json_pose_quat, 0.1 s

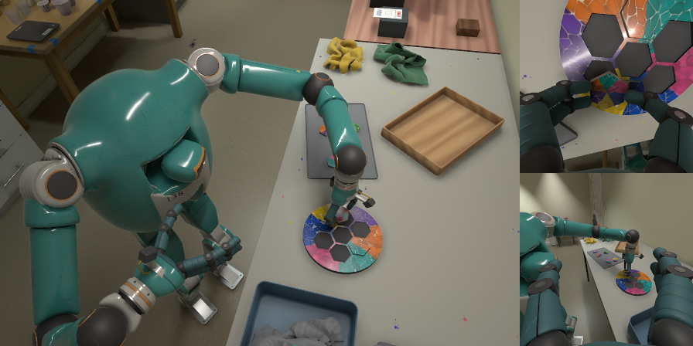R 377 -124 343, -5 100 -7, 100 5 4, 126, tips 0 -75 146, 12 74 147, -12 74 147. L 496 236 46, 0 1 -100, -7 -100 -1, 42, tips 0 32 130, 12 -27 131, -12 -27 131. Base. Camera 705 -303 937, -43 45 -78, 78 62 -6
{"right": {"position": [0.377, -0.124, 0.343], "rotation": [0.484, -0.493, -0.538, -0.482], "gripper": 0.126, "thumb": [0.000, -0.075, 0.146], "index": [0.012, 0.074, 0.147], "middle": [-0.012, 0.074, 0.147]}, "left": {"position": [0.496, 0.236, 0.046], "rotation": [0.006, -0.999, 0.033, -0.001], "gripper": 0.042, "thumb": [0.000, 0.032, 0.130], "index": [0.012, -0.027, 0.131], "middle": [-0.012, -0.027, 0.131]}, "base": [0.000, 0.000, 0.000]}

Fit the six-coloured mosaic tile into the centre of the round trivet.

{"right": {"position": [0.377, -0.124, 0.344], "rotation": [0.483, -0.493, -0.539, -0.483]}, "left": {"position": [0.516, 0.213, 0.043], "rotation": [0.006, -0.983, 0.181, -0.001], "gripper": 0.027, "thumb": [0.000, 0.023, 0.127], "index": [0.012, -0.019, 0.128], "middle": [-0.012, -0.019, 0.128]}}
